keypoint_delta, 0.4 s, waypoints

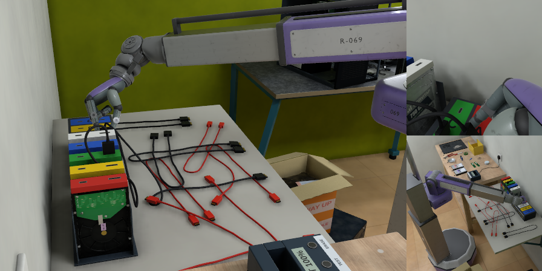R -236 487 1056, 18 79 -58, -95 -1 -31, 3, tips 16 31 122, 15 66 123, 7 33 71, -8 29 64, -17 31 57. Base. Camera 604, 1 43 90, 100 -2 0

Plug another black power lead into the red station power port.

R501514510495480474503480478t501508497i501494499m500500500r499500499l501500501 B500500500
